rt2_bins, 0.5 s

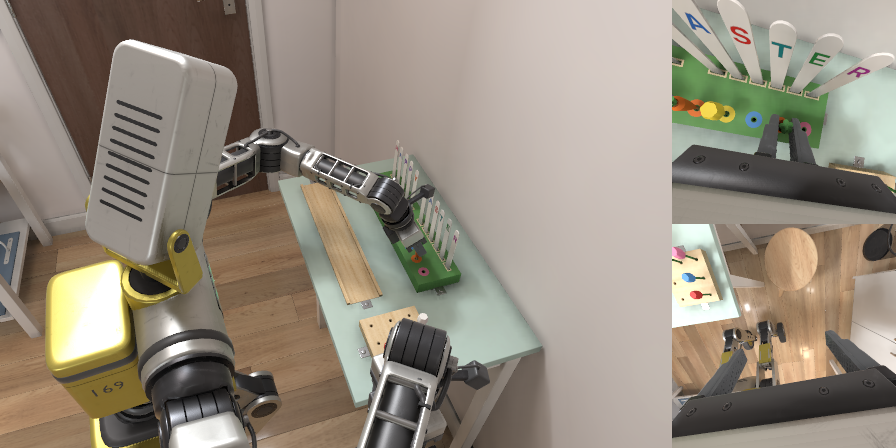R 298 -286 261, 0 0 -100, 0 -100 0, 110. L 583 134 74, 46 -7 -88, -7 -100 5, 16. Base. Camera 114 -502 947, 26 64 -72, 93 -37 1

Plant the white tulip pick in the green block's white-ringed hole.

0 128 128 128 128 128 128 0 124 127 135 128 129 128 194 128 128 128
